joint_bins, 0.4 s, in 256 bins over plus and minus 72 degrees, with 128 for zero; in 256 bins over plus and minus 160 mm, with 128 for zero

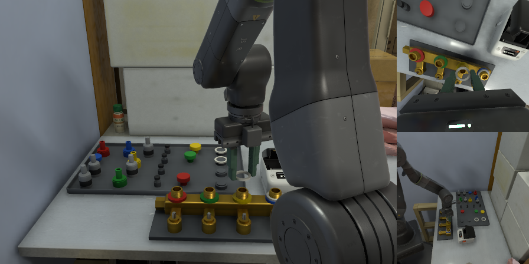R joints -3 24 113 0 42 3, 401 -48 860, 0 0 -100, 1 -100 0, 35. Torso joints 390. Base. Camera -186 249 1228, 87 -30 -39, -33 -94 -1

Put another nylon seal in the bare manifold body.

128 132 130 128 122 128 59 128 128 128 128
